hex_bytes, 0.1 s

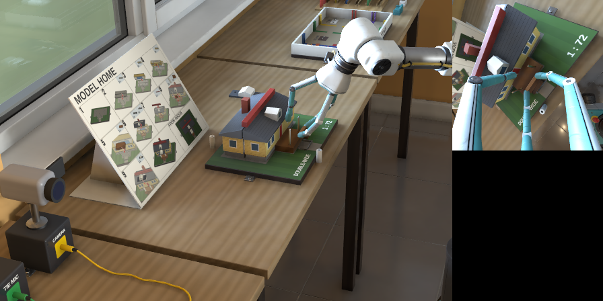R 154 882 1707, -46 87 19, 80 50 -33, 47, tips 0 -35 199, 24 12 202, -24 12 202. Base. Camera 1750, -2 48 87, 100 4 0

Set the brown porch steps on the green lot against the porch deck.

800800800800800800D0D800800800800800800800800800800800800
